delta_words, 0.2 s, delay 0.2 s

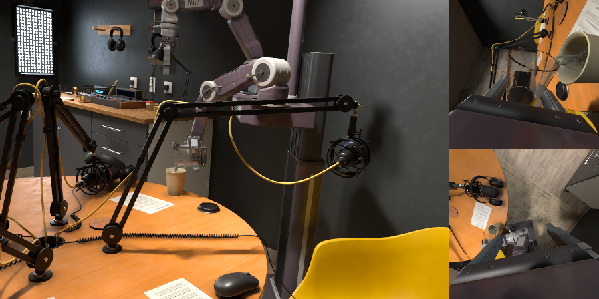R -234 51 1682, 0 100 0, -7 0 100, 110. L -81 344 1406, 9 -2 -100, 13 99 -1, 73. Camera 497, 2 21 98, 100 -7 0

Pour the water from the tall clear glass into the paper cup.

R right 0 tipaway 0 L left 5 up 6 away 1 tipnear 1 tipright 5 close 10
